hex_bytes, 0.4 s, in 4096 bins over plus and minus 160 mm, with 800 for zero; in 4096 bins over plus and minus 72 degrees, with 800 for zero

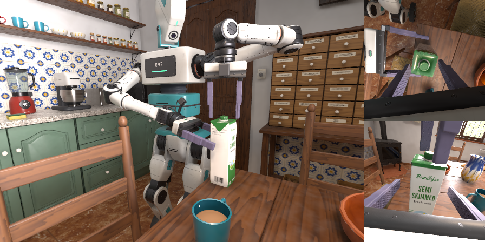R 128 187 616, 79 26 -56, -58 0 -81, 128. L 138 96 608, 0 100 -1, 96 0 -27, 75. Camera 338, 0 19 98, 100 2 0

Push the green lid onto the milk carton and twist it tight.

7EA8037088008008000008167BA5F880E8038021AF
